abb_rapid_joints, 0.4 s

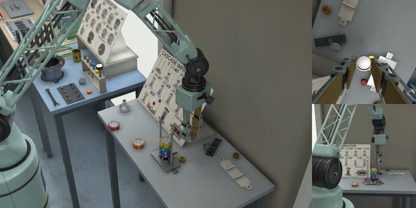R joints 21 35 107 -1 37 -125, 719 -272 1000, 1 -2 -100, -97 -26 -1, 37. Torso joints 152. Camera 6 -1200 2047, 40 68 -61, 86 -51 0
MoveAbsJ [21.2,35.4,107.0,-1.1,36.7,-125.4], vmax, fine, tool0;
g_MoveTo 36.8;
Set_torso [151.8];

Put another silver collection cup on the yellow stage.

MoveAbsJ [19.2,30.1,114.4,0.1,35.4,-124.4], vmax, fine, tool0;
g_MoveTo 33.6;
